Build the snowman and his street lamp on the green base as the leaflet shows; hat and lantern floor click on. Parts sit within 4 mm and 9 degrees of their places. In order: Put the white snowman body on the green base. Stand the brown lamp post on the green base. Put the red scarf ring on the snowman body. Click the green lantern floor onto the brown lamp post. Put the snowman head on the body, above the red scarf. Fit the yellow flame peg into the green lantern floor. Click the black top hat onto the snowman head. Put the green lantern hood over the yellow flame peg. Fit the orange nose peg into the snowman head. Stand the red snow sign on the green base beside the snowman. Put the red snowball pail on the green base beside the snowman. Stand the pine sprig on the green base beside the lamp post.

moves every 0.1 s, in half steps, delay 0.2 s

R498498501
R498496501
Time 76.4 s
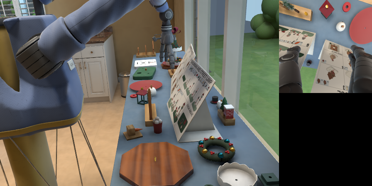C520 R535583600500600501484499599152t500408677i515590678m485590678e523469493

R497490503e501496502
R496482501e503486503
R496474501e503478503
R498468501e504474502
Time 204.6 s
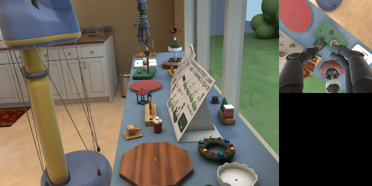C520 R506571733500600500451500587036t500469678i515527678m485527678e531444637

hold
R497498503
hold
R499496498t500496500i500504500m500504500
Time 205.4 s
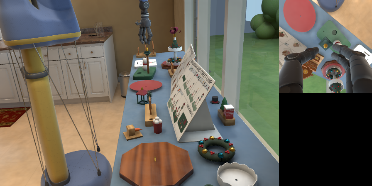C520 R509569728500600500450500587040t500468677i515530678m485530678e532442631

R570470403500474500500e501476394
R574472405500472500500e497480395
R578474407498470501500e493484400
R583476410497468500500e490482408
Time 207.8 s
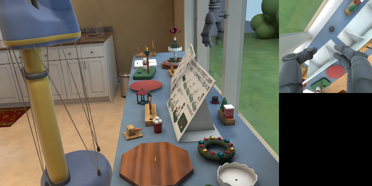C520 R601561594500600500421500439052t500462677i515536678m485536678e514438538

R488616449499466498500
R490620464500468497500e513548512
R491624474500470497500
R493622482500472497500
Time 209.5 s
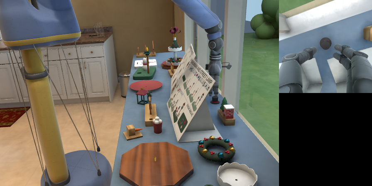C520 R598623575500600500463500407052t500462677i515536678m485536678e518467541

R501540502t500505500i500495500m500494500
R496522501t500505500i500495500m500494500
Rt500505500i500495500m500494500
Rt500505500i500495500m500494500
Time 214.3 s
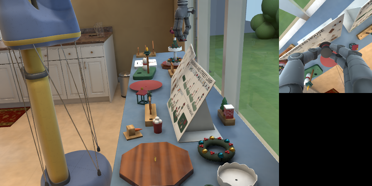C520 R562552633500600499429499430021t500477676i515521677m485521678e515436541

R445504595501512502500e529500565
R446502594501510502500
R446502594501510502500
R446506594500512500500
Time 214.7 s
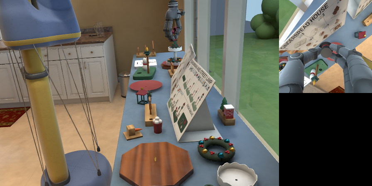C520 R551554654499600500422499437021t500477676i515521677m485521678e522435555

R449504597502512499500e525502584
R450504596501510502500e522502584
R450504598501510502500e520506585
R450506596502510499500e517512588
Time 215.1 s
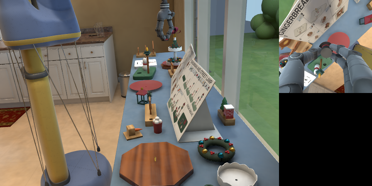C520 R540555675499600500417499444021t500477676i515521677m485521678e528435573

R452508594502510499500e513510586
R453508596501510502500e510510592
R456510596501510502500
R454514597502510499500
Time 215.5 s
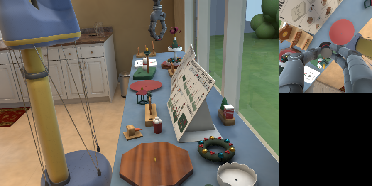C520 R531557693499600500414499450021t500477676i515521677m485521678e532435594

R456516596502510499500
R457520595500508500500e498524596
R459526596500508500500e494524600
R459530596503508500500e492530592
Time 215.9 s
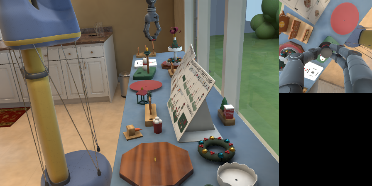C520 R520561717498600500410499457021t500477676i515521677m485521678e533439616

R462538591503508500500e489538586
R465548585502508499500e486542585
R467560576502508499500
R473574560502506499500
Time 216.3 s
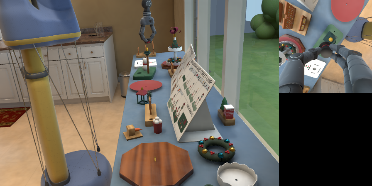C520 R513567736498600501407498462021t500477676i515521677m485521678e531445638

R481582543502506499500
R490572522
R495554507502502499500
R499526498
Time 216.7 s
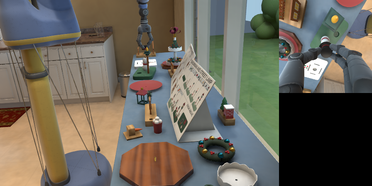C520 R506584752498600501405498468021t500477676i515521677m485521678e527457654

R497506497
hold
hold
hold
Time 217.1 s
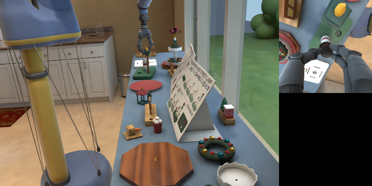C520 R506592753498600501405499469021t500477676i515521677m485521678e527462655

hold
hold
R497500500
Rt500531485i500475489
hold
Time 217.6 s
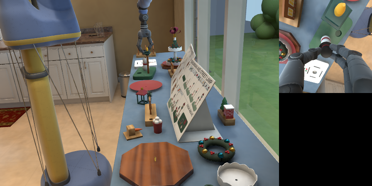C520 R506592753498600501405499469021t500477676i515521677m485521678e527462655

hold
R497506500
R497516500501500502500t500526489i500479492m500477491
R497518500t500522491i500482493m500480492
R498514501e498508504
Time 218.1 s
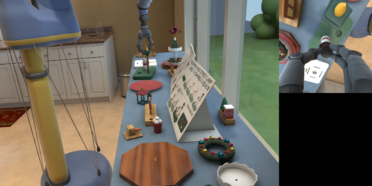C520 R506593753498600501405499469021t500477676i515521677m485521678e527463655

R496510501
R496506501
R496508501
R497508500
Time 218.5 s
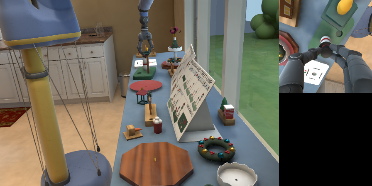C520 R506597753497600502405498469022t500477676i515521677m485521678e527465655

R497510500
R498512501
R498508501
hold
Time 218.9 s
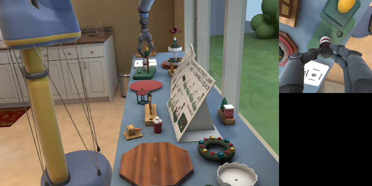C520 R506599753497600502405498469022t500477676i515521677m485521678e527466655

Rm500480493
Rt500525489i500480492m500478491
R496500501t500530486i500476490m500474489
R496506501t500531485i500475489m500473488
R497510500
R497516500m500473489
R498522501
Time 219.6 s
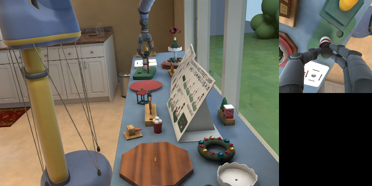C520 R506601753498600502405498469021t500477676i515521677m485521678e527467656

R497524500t500531485i500476491
R497526500
R497518500
R496510498
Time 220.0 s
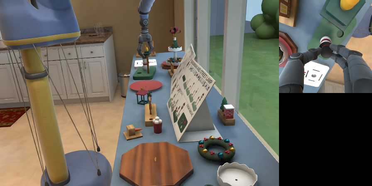C520 R506601753498600502405498469021t500478675i515521677m485521678e527468656

R496504498
R496500498
R496498501
hold
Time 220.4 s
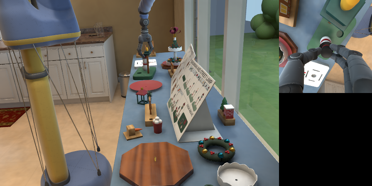C520 R506601753497600502405498469021t500478675i515522677m485521678e527468656

hold
R496500498
hold
R497496500
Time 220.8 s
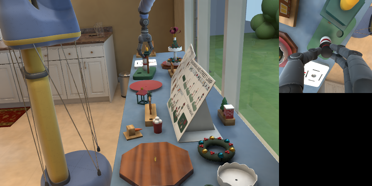C520 R506601753497600502405498469021t500478675i515522677m485521678e527468656

R496492501
R497490503
R498490501
R497496500
